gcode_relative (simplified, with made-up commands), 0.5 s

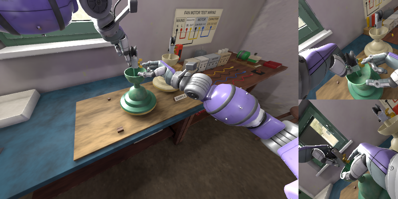R 582 -94 238, 29 95 -10, 95 -28 14, 24, tips 15 21 125, 15 77 126, 6 43 74, -10 40 66. L 617 -51 263, -3 -21 -98, -99 13 0, 0, tips 15 -37 124, 16 -59 126, 7 -45 62, -10 -43 56. Base. Camera 202 -22 422, 72 -19 -67, -26 -97 0

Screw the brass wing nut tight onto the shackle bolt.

T1 G91 G1 X-4.3 Y1.0 Z-0.3 A0.0 B0.0 C0.2 S20.2
T1 M100 (index) 0.3 -3.6 -0.5
T2 G91 G1 X0.0 Y0.0 Z0.0 A0.0 B0.0 C0.0 S0.1
